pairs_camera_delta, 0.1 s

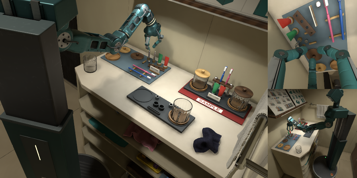R 100 -268 1371, -6 68 73, -100 -4 -4, 27, tips 0 -22 152, 19 11 152, -19 11 152. Base. Camera 821, 8 -77 -63

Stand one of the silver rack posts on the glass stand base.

position x=+2 y=-1 z=+4 rotation rx=+0.0 ry=-0.4 rz=-0.3 grip=+1 thumb thumb_x=+0 thumb_y=+0 thumb_z=+0 index index_x=+0 index_y=+0 index_z=+0 middle middle_x=+0 middle_y=+0 middle_z=+0 | base forward=+0 left=+0 turn_left=+0.0
